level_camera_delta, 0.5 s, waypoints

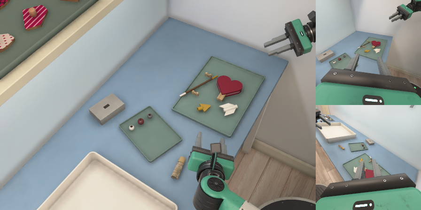R 356 772 833, -92 37 -13, -26 -35 90, 23. L 124 798 489, 12 34 93, 96 20 -20, 56. Base. Camera 1033, -3 79 61, 100 3 0

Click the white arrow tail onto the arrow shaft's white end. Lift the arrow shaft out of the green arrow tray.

R394569440508478448500 L570555555454542517500 B500500500
